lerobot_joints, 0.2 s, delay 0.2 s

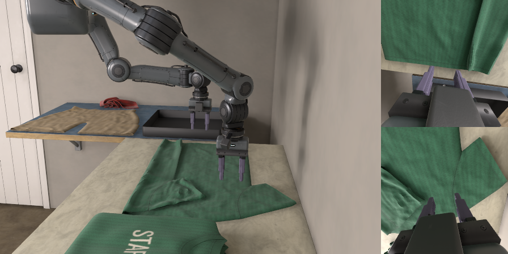R joints 62 39 -97 61 -58 -7 39, 513 -348 76, 0 0 -100, 95 -30 0, 50. L joints 17 -1 -5 72 -40 -90 -62, 503 158 92, -1 0 -100, -95 30 1, 50. Torso joints 608. Base. Camera 218 -1415 546, 15 95 -27, 99 -15 0
{"right_j1.pos": 62.2, "right_j2.pos": 38.7, "right_j3.pos": -96.6, "right_j4.pos": 60.7, "right_j5.pos": -58.3, "right_j6.pos": -7.4, "right_j7.pos": 38.9, "right_grip.pos": 53, "left_j1.pos": 17.3, "left_j2.pos": -1.2, "left_j3.pos": -4.6, "left_j4.pos": 72.3, "left_j5.pos": -40.3, "left_j6.pos": -89.8, "left_j7.pos": -62.4, "left_grip.pos": 54, "t1.pos": 607.5, "forward.pos": 0.0, "left.pos": 0.0, "turn_left.pos": 0.0}

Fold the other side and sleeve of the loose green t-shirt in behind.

{"right_j1.pos": 62.2, "right_j2.pos": 38.8, "right_j3.pos": -96.6, "right_j4.pos": 60.9, "right_j5.pos": -58.3, "right_j6.pos": -7.4, "right_j7.pos": 39.0, "right_grip.pos": 53, "left_j1.pos": 17.0, "left_j2.pos": -1.3, "left_j3.pos": -4.6, "left_j4.pos": 72.6, "left_j5.pos": -40.4, "left_j6.pos": -89.8, "left_j7.pos": -62.4, "left_grip.pos": 54, "t1.pos": 607.6, "forward.pos": 88.7, "left.pos": -18.0, "turn_left.pos": 0.0}
